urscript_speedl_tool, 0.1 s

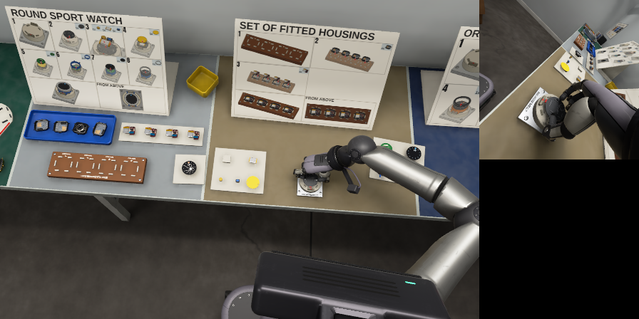R 184 1136 384, -1 99 -12, -98 1 18, 23, tips 13 15 91, 13 63 92, 5 37 54, -8 36 48. Base. Camera 1165, -1 93 36, 100 1 0

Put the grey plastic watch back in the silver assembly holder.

speedl(in_tool([0.000, 0.000, 0.000, 0.00, 0.00, 0.00]), a=5)
rq_move(229)
set_thumb([0.000, 0.000, 0.000])
set_index([0.000, 0.000, 0.000])
set_middle([0.000, 0.000, 0.000])
set_ring([0.000, 0.000, 0.000])
set_base([0.000, 0.000, 0.00])
